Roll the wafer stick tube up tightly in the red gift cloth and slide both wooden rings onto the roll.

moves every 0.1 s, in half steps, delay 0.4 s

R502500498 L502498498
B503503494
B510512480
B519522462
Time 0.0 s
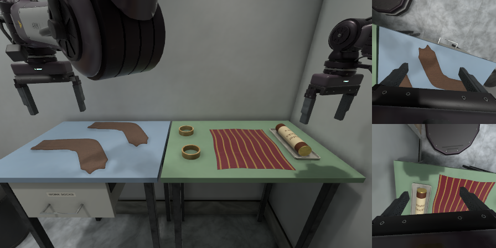C525 R599551357500600500402500479110e629499272 L413542355500600500402500479110e483497297

B526529449
B529532443
B528531446
B523525455
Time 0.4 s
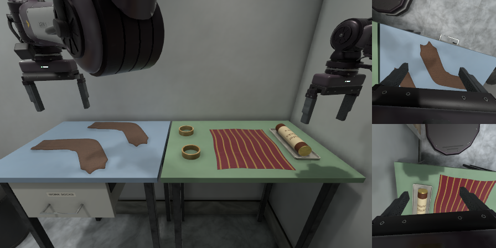C525 R600551357500600500401500483110e627499272 L414541362500600500401500483110e481497301

B514516471
hold
hold
hold
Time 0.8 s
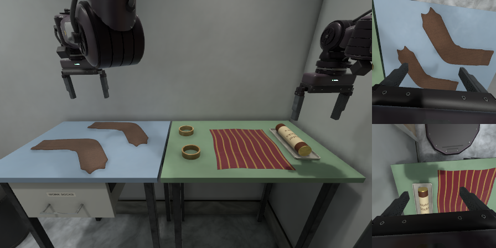C525 R597551362500600499400500500110e611500271 L414543397501600499400501499110e472497324

hold
hold
hold
hold
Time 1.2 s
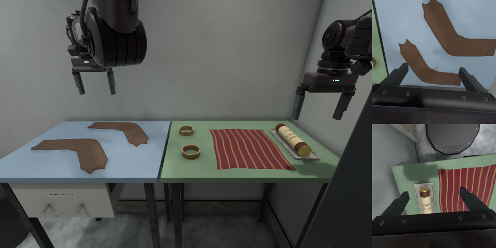C525 R599551361500600500400500503110e606499271 L417541402500600500400500503110e471498330

hold
hold
hold
R502502498 L502500498
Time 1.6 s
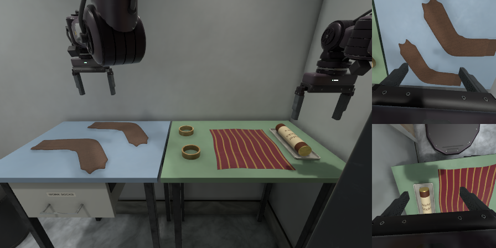C525 R598551362500600500400500503110e606500272 L416542404500600500400500503110e470497331

R500512500e500514506 L500512500e498510504
R500526500e500530504 L500526500e498526502
R502534498e500538504 L502532498e498536502
R502528498e500534504 L502524498e498532502
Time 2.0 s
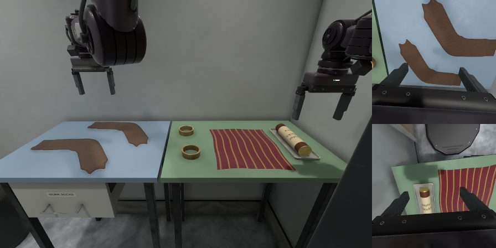C525 R598551361500600500400500503110e606499271 L417542403500600500400500503110e470497331

R502514498e500520504 L502512498e498516502
hold
R502500498
hold
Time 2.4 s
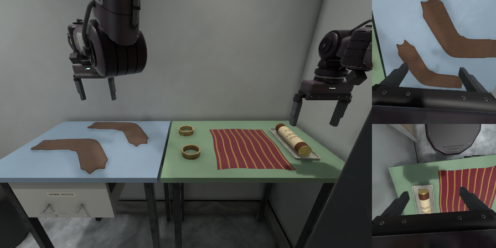C525 R598557362500600500400500503110e606504271 L416548403500600500400500503110e470502331

hold
R514516532508500500462 L542510484500516500460
R527532564514500500500 L584520471500532500460
R531536576516502500500 L602526465500538500460
R531536576518502500500 L600526465500538500500
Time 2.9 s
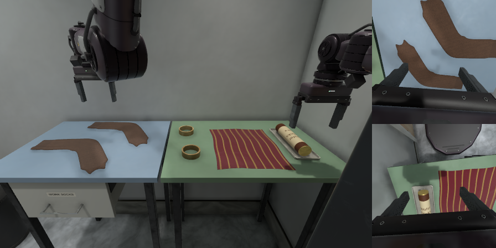C525 R598558362500600500400500503110e606507272 L416549403500600500400500503110e470504331

R531536576518502498500 L596526465500536500460
R529536576518502498500 L594526465500536500460
R529534578518500500500 L596526465500536498460
R527532572516500500500 L596526467500538498467
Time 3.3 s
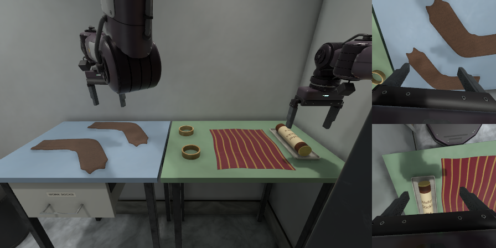C525 R603565375500600509400500504106e602510281 L433554398500600500403500525090e483510320

R516520542510500498500 L596526467500538500500
R508506512 L594526465500536500500
R502498498502502500500 L594526465500536498500
L594526465500536498500
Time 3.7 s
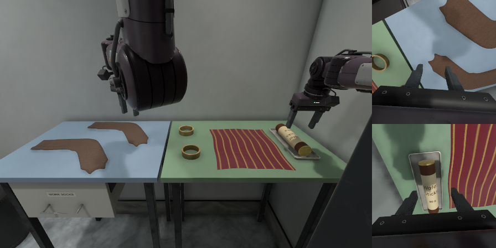C525 R609572391501598520400500504072e600512289 L452559391500600500412500548040e490512310

L594528467500538498500
L594528467500538500500
L594526467500536500500
L594526467500536498500
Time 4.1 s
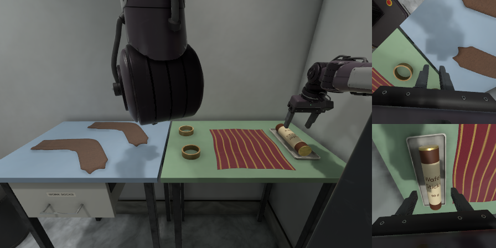C525 R611575396501597524400500505072e600512293 L473565384499600500429500571022e495512297

L594526467500536498500
L594526467500538500500
L594526467500538500500
L594526467500536498500
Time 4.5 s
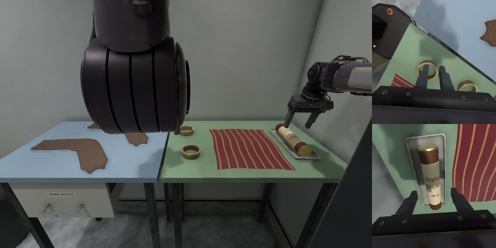C525 R611575396501597524400500505072e600512293 L494571377499600500453500588022e490511288

L594526467500536498500
L588524471500534498500
L552514481500520500500
L518502492
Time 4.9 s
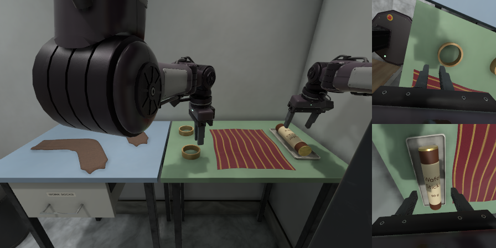C525 R611575396501597524400500505072e600512293 L517578369499600500483500599022e480511290

L500498498500502498500
hold
hold
hold
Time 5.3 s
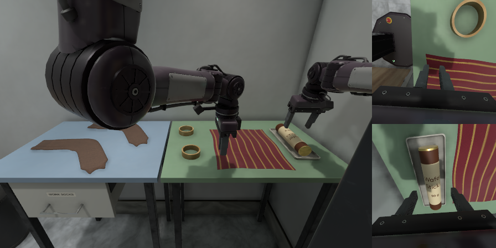C525 R611575396501597524400500505072e600512293 L532582364499600500502500600022e479511296

hold
R504528508500498500500
R506556516
R506562518
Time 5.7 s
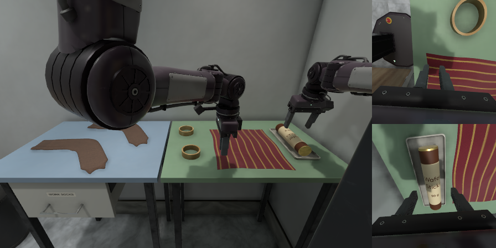C525 R611575396501597524400500505072e600512293 L532582364500600500503500600022e479511295

R504556516
R502540510
R500526504502500500469
R500514500
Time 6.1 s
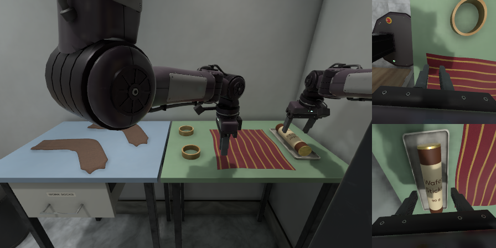C525 R612585399501597524400500504072e600512298 L532582364500600500503500600022e479511295

R498506500
hold
hold
hold
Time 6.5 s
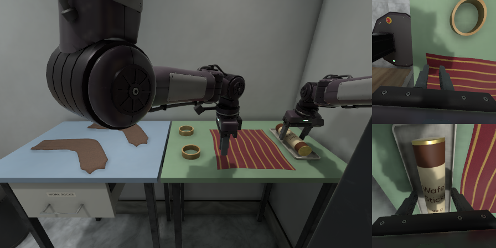C525 R612592401501597525400500504072e600512301 L532582364500600500503500600022e479511295

hold
R500498498
R500498498500500500496
hold
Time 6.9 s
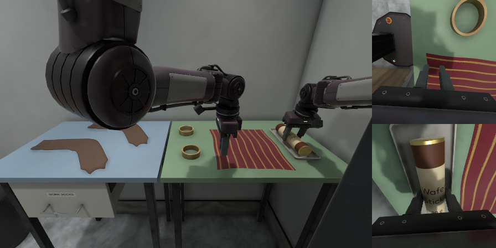C525 R612592401501597525400500504044e600512302 L532582364500600500503500600022e479511295

hold
hold
hold
R500496498
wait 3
R498468498 L496498492500506500500
R496442496500498500500 L494498488500512500500
R486438494498488498500
R472454492496476498500 L498498496
R452474491496460498500 L500498498
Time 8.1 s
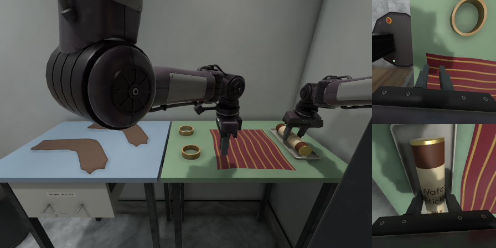C525 R612590401501597525400500504044e600512301 L532582364500600500505500600022e479511295

R434492487494444498500
R424502483492432498500
R418506483494428500500
R416508481496426502500
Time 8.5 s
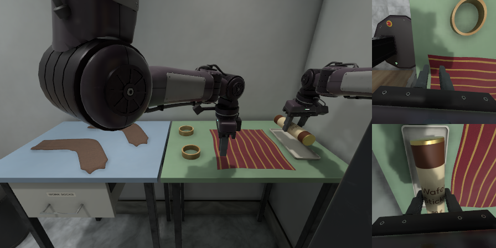C525 R608580400499597523400501491044e601512298 L531582363500600500508500600022e478511294

R414508481498426502500
R416508481500428504500
R416508481502428506500
R422510485502432506500
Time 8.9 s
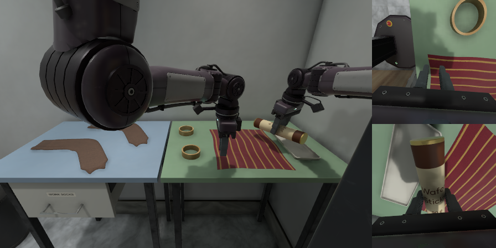C525 R588581396489598514423500437044e600512300 L532582363500600500508500600022e478511294

R430516485504438506500
R450524487504454506500
R468532492502472506500
R486534496502488504500
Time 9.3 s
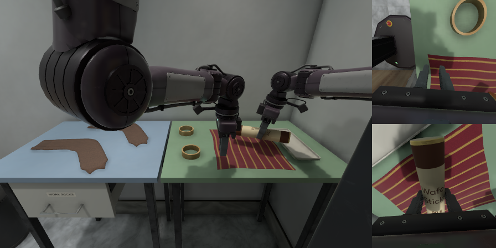C525 R572583393481598507461499408044e598512303 L532582363500600500508500600022e478511294

R496530496500496502518
R500516498500500500500
hold
hold
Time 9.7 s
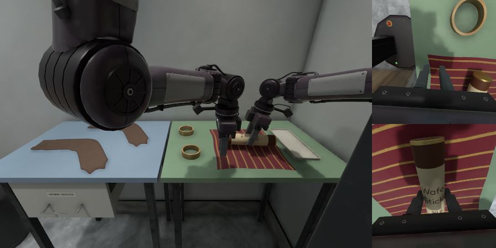C525 R562590391475597502491500400044e598512308 L531582363500600500508500600022e478511294

hold
R500500498
R502494498
R512466494
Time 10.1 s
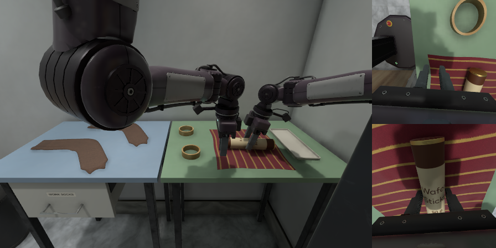C525 R562593391475597502491500400055e599512310 L531582363500600500508500600022e478511294

R522438488500500498460
R532440474500500494500
R542458458498500490500
R549480441498500486500
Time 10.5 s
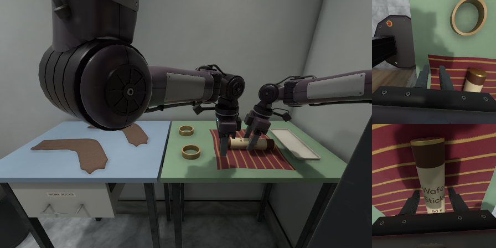C525 R562591391475597502491500400062e599512310 L531582363500600500508500600022e478511294

R555496431498500484500
R559504425498500482500
R559504425498500482500
R559504425498500482500
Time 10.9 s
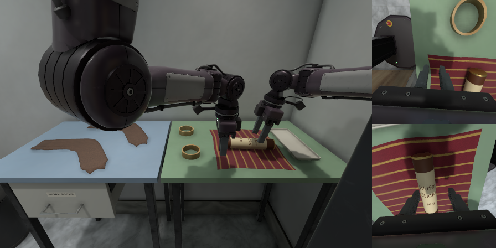C525 R570580385480598502491500400059e598512301 L531582363500600500508500600022e478511294

R555504429498500484500
R530502456498500490500
R508500484
hold
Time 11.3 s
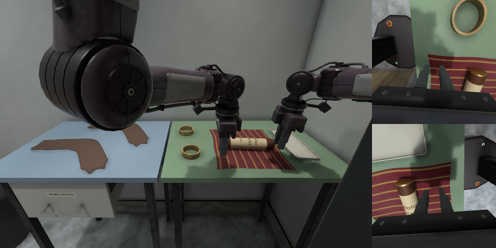C525 R585581366496600501491501400022e610510284 L532582363500600500508500600022e478511294

R498500500
hold
hold
L500498496
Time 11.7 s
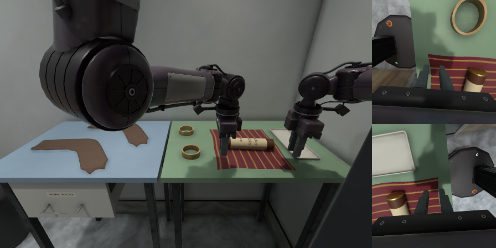C525 R589581361500600500491500400022e615508280 L532582363500600500508500600022e478511294

L500498496
L498498496
hold
hold
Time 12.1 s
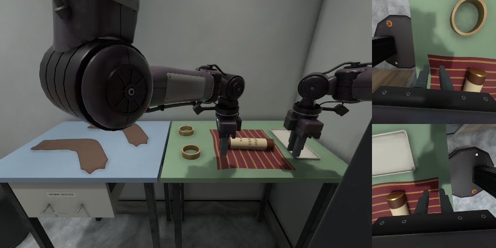C525 R589581361500600500491500400022e615509280 L532582363500600500508500600022e478511294

hold
R502530502 L500530500
R504560504 L500560500
R506562506e526500526 L500562500
R502550504 L500548500
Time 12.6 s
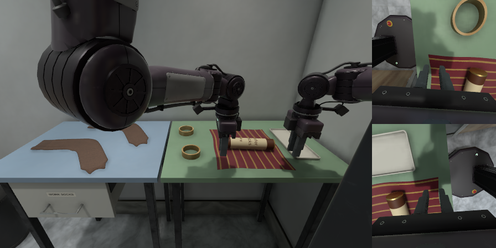C525 R589581361500600500491500400022e615509280 L531582363500600500508500600022e478511294

R500534498 L500534498
R500520496 L498522496
R500510496 L498508498
hold
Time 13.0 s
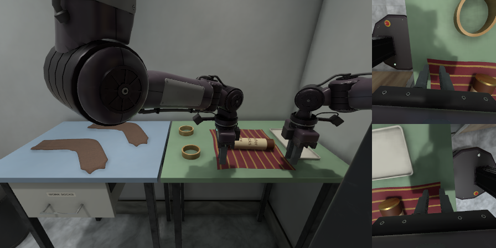C525 R590591362500600500491500400022e620509284 L532592363500600500508500600022e476511299

L498508498
hold
R500508496500500500490 L498508498500500500490
R500506498500500500490 L498506500500500500490
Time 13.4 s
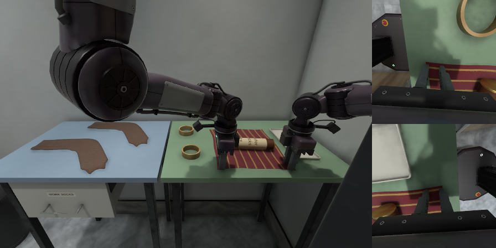C525 R590596362500600501491501400022e621508287 L532596363500600500508500600022e475511301

R500504500500500500490 L498504502500500500490
R500504504 L500504504
R500504506 L500504504500500500494
R500504504500500500493 L498504504500500500494
R500504504500500500494 L498504504500500500494
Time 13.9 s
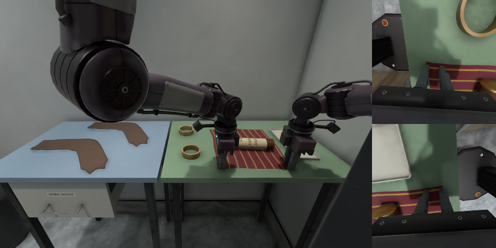C525 R590596362500600500491500400022e621509287 L532596363500600500508500600014e476511301

R500504502500500500494
R502504500500500500494 L500504498500502500495
hold
R502504496500500500495 L498504498
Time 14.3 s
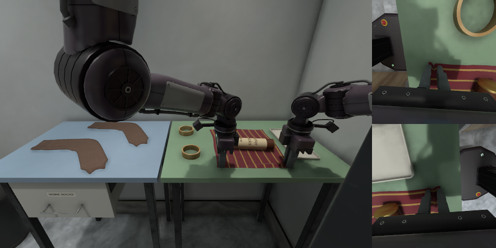C525 R590596364500600500491500400012e621509288 L532596365500600500508500600008e476511302

hold
hold
R502480502 L500474508
R504456510 L500444518
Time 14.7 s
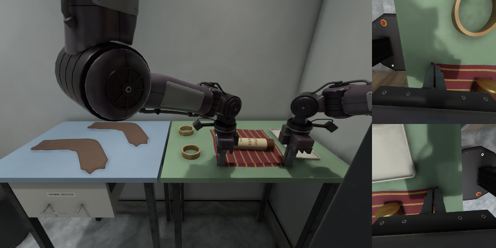C525 R589596364500600500491500400002e620509288 L532596365500600501509499600002e476511302

R504446520 L502430528
R502448522 L502434536
R502452530 L502440544
R504458538 L503446550
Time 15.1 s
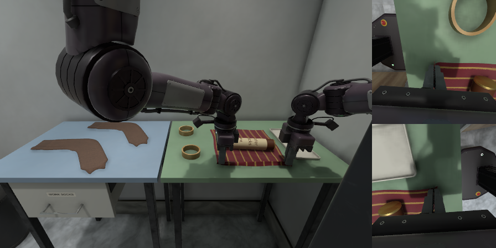C525 R590593365499600500491500400002e620509287 L532592367501600501509499600001e477511302

R504466544 L505456558
R503472546 L505468564
R505478550 L505484570
R505486552 L505496568
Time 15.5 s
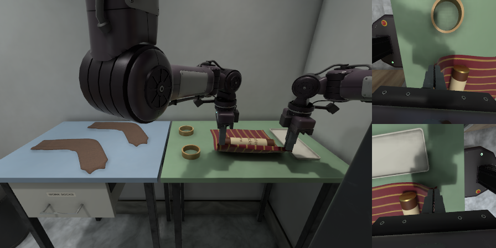C525 R590582371499600500491500400002e612511288 L533578375501600500509500600001e484512301

R505498552 L503508560
R503508548 L501518550
R504516538 L502526540
R504522528 L504530534
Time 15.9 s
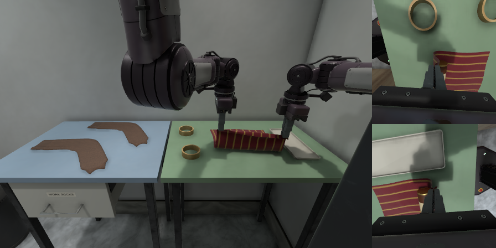C525 R591577382499600500491500400002e606512296 L534573390500600500509500600001e493512311

R502526522 L504536528
R502524520500500500524 L500536522500500500524
R502514514 L498522512
R500504506 L500506506
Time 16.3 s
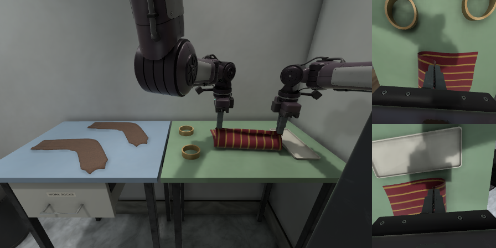C525 R592579392500600500491500400002e607512307 L535578401500600500509500600001e494510323

R498498502 L500498504502500500500
R498498504 L500496504
R500498506 L500498506
R500498508 L500500508
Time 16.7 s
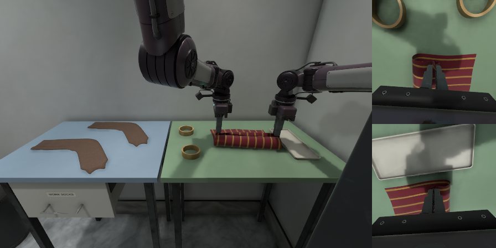C525 R593584397500600499491499400010e609511312 L535584406500600499509501600013e494507330

R500498510 L500500508
R498496508500500500540 L496494510500500500540
R484478500500500500540 L474476512500506500540
R468460494502500500540 L448462517500512500540
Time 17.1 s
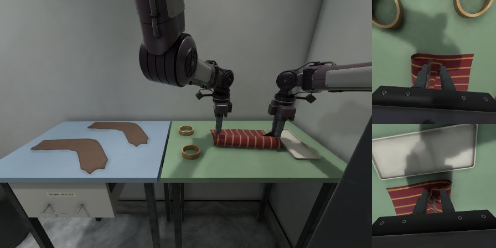C525 R593584398500600500491500400026e609511314 L535584407500600500509500600025e494507331

R448466487502500498540 L428470525500522500540
R432482483500500498539 L418486535500530500540
R424494485 L416500543500534500538
R418500485 L414506545500536500500
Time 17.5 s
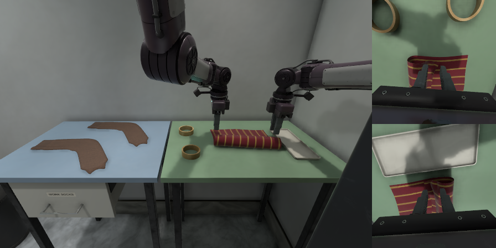C525 R591581399499600500491500400030e608510315 L532581410500600500512500599033e494506333

R416502483 L414506545500538500500
R422500483 L420504539500534500500
R452500487 L450502521500520500500
hold
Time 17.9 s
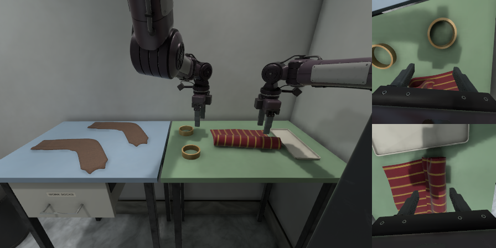C525 R576577396500600500491500400066e604511313 L514579419500600500535500594090e488504338

L502498498
R504498498 L504496498
L502496498502500500500
hold
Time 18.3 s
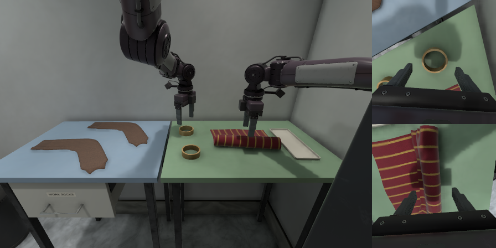C525 R562578394501600500491500400076e601511315 L500580426500600499553500585092e481498347

hold
hold
hold
hold
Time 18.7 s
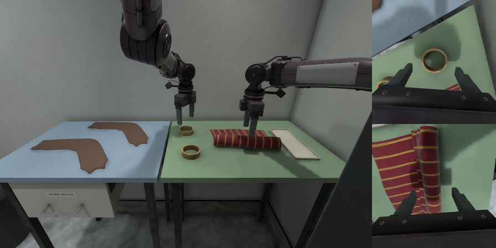C525 R563578394500600500491500400076e601511315 L500580426500600500553500585092e481498346

hold
L502498498
R502500498 L504498498
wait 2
R502498498
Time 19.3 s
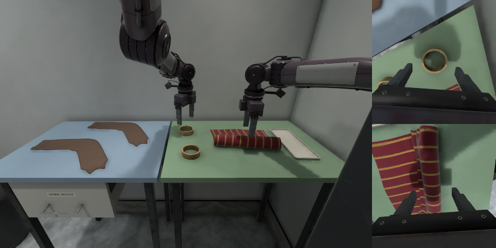C525 R563578394500600500491500400076e601511315 L500580426500600500553500585092e481498346

hold
R502512502
R502538508500502500500
R502554510
R504556506
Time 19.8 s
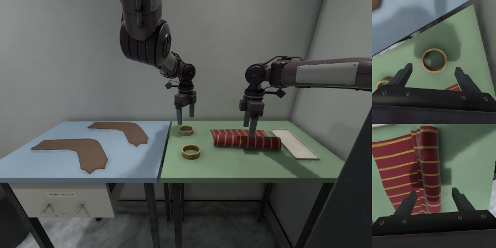C525 R563578394500600500491500400076e601511315 L501580426500600500553500585092e481498346

R502546500
R500532496
R500518496500500502466
R502508498
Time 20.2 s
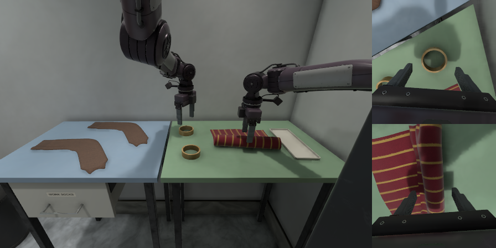C525 R563587396500600500490500400076e602510319 L501580426500600500553500585092e481498346

R500504498
hold
hold
hold
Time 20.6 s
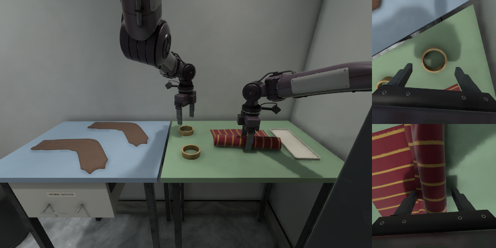C525 R563594396500600500490500400076e603509322 L501580426500600500553500585092e481498346

hold
hold
R502498500502500500494
hold
